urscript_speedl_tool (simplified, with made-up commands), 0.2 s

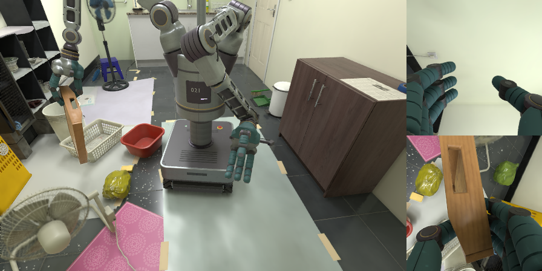R -792 541 1085, -29 90 -33, -74 -43 -52, 4, tips 0 -17 231, 37 15 236, 0 15 235, -37 15 235. L 140 540 561, -28 -1 -96, 1 -100 0, 84, tips 0 58 232, 37 -55 235, 0 -55 235, -37 -55 235. Camera 1287, 1 59 81, 100 -1 0

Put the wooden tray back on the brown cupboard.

right: speedl(in_tool([0.173, 0.063, -0.071, 0.53, 0.12, 0.23]), a=5)
right: rq_move(255)
right: set_thumb([0.000, 0.000, 0.000])
right: set_index([0.000, 0.000, 0.000])
right: set_middle([0.000, 0.000, 0.000])
right: set_ring([0.000, 0.000, 0.000])
left: speedl(in_tool([-0.002, -0.001, 0.002, 0.00, 0.00, 0.00]), a=5)
left: rq_move(148)
left: set_thumb([0.000, 0.000, 0.000])
left: set_index([0.000, 0.000, 0.000])
left: set_middle([0.000, 0.000, 0.000])
left: set_ring([0.000, 0.000, 0.000])
